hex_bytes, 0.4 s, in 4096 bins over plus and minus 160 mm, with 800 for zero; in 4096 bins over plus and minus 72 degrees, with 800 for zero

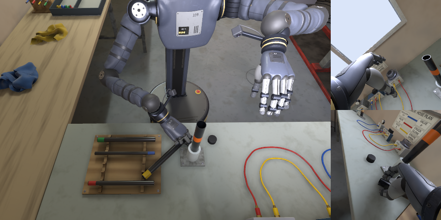R 68 747 358, 25 96 -8, 70 -24 -67, 32, tips 15 23 124, 24 70 126, 6 70 125, -10 40 66, -21 39 60. L 254 419 313, -9 87 -49, 16 50 85, 96, tips 15 12 123, 21 -106 124, 4 -106 125, -13 -107 122, -28 -104 102. Base. Camera 1530, -1 83 56, 100 1 0

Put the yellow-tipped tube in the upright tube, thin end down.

800800800800800800CDA8028208008007A18008007A8801800800800800800800800800800800800800000800800800800800800800800800800800800800800800800800800
